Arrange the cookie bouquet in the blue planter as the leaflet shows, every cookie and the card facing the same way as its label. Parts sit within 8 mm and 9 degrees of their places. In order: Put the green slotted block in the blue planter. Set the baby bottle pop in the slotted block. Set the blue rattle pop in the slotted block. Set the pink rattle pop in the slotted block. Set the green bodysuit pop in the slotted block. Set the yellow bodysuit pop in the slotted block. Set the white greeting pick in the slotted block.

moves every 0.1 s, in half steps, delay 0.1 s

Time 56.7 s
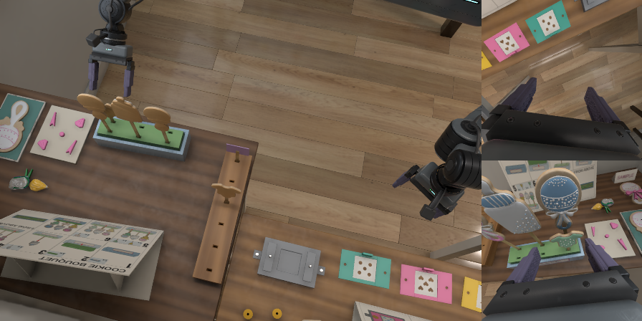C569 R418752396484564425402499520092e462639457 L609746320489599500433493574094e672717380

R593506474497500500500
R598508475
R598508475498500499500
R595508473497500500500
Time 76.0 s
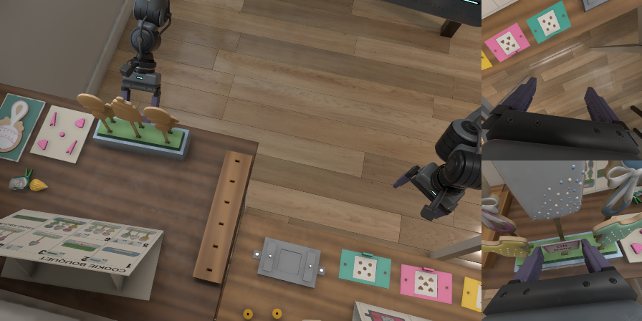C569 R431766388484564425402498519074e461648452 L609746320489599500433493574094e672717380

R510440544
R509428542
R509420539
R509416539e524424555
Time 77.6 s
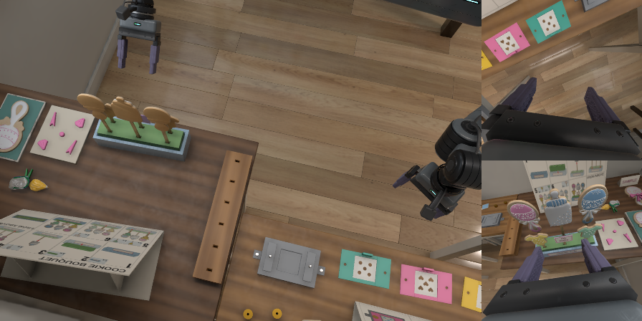C569 R434737405484564425402498519074e468621470 L609746320489599500433493574094e672717380

hold
hold
hold
hold
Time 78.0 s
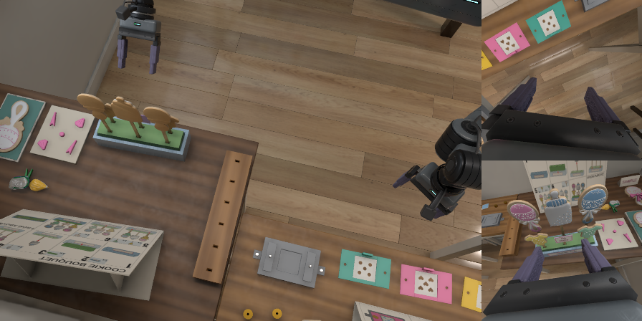C569 R434737405484564425402498519074e468621470 L609746320489599500433493574094e672717380

done
